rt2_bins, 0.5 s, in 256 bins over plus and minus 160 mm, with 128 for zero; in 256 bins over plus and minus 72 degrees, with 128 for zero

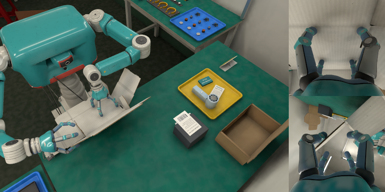R 590 -137 166, 21 96 -20, -84 28 46, 67, tips 0 -40 123, 41 0 123, 0 41 123, -41 0 123. L 434 66 13, 26 1 -97, -71 68 -18, 119, tips 0 66 123, 66 0 123, 0 -66 123, -66 0 123. Base. Camera 1050 -123 941, -47 35 -81, 59 81 0

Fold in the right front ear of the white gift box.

0 140 87 122 130 146 120 108 128 125 128 129 128 128 128 129 128 127 128 128 128 128 128 128 128 128 15 128 128 128 128 128 128 128 128 128 128 128 128 128 128 128
